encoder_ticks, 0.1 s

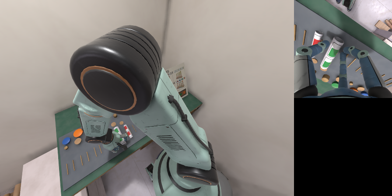R joints -42 24 129 -20 28 -30, 266 223 58, 0 -12 -99, 0 99 -12, 28, tips 0 -47 147, 8 5 146, -8 5 146. Torso joints 303. Base. Camera 33 167 700, 53 -35 -77, -56 -83 0
1568,2322,3517,1822,2372,1710,28,0,-47,147,8,5,146,-8,5,146,303,0,0,2048

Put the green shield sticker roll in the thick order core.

1579,2356,3528,1785,2326,1735,28,0,-47,147,8,5,146,-9,5,146,303,0,0,2048
